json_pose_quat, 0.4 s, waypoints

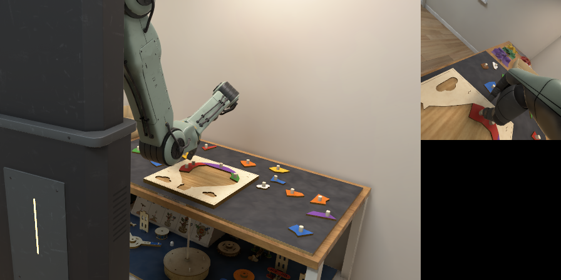R 554 47 76, 0 2 -100, 7 100 2, 8, tips 19 37 149, 21 76 150, 8 52 89, -13 48 80. Base. Camera -655 -477 579, 89 32 -32, 36 -93 8
{"arm": {"position": [0.554, 0.047, 0.076], "rotation": [0.002, 0.034, 0.999, 0.010], "gripper": 0.008, "thumb": [0.019, 0.037, 0.149], "index": [0.021, 0.076, 0.150], "middle": [0.008, 0.052, 0.089], "ring": [-0.013, 0.048, 0.080]}, "base": [0.000, 0.000, 0.000]}

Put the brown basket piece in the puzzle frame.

{"arm": {"position": [0.517, 0.202, 0.081], "rotation": [0.001, -0.142, 0.990, 0.005], "thumb": [0.019, 0.036, 0.149], "index": [0.020, 0.076, 0.150], "middle": [0.008, 0.052, 0.090]}}
